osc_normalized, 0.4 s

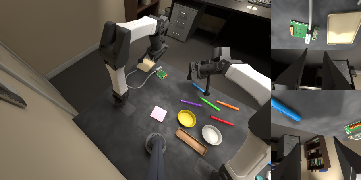R 463 29 82, 36 52 -78, -79 61 3, 74. L 384 293 132, 36 -11 -93, 27 96 -1, 36. Camera -107 44 631, 41 33 -85, 63 -77 0

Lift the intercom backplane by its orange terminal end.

[-0.175, 0.509, -0.055, 0.166, -0.176, 0.337, -0.76, 0.000, 0.000, 0.000, 0.000, 0.000, 0.000, 0.04]
